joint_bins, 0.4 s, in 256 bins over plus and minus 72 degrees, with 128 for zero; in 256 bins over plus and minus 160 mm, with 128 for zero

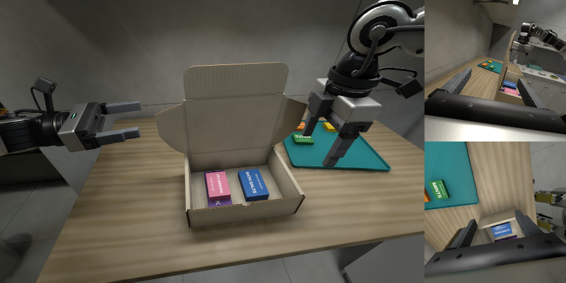R joints 128 57 -118 113 -70 86 -38, 393 -248 1032, 0 1 -100, -100 2 0, 84. L joints 93 66 -109 101 15 45 -113, 468 139 1067, 21 -98 0, -98 -21 0, 100. Torso joints 396. Base. Head -4 40. Camera 124 -6 1279, 76 -5 -64, -7 -100 0

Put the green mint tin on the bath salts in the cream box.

114 121 125 87 124 125 101 194 128 128 128 128 128 128 128 232 128 128 128 128 128 128
